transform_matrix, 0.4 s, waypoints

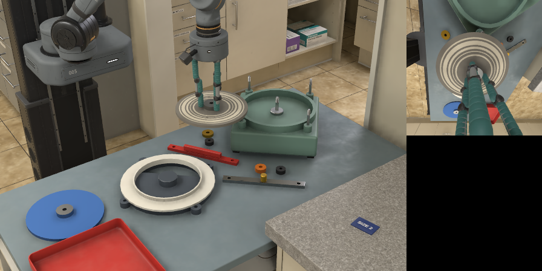R 518 229 193, 3 -1 -100, 56 83 1, 41. Base. Camera 1738 -568 993, -72 45 -53, 55 84 -3
matrix: -0.828 0.560 0.027 0.518 0.560 0.828 -0.007 0.229 -0.026 0.010 -1.000 0.193; gripper: 0.041
base: 0.000 0.000 0.000

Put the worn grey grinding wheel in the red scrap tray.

matrix: -0.828 0.561 0.028 0.517 0.561 0.828 -0.005 0.228 -0.026 0.011 -1.000 0.196; gripper: 0.036
base: 0.000 -0.119 0.000
